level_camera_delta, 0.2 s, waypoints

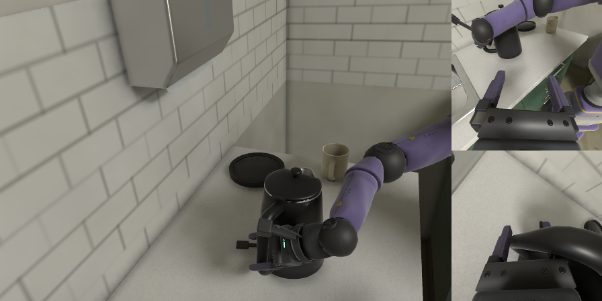R 18 534 516, -77 51 37, 5 -54 84, 50. L 366 445 320, -41 22 88, 90 23 36, 68. Camera 649, -4 50 87, 100 8 0

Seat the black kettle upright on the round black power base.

R502478501504499495495 L501500500500500500500
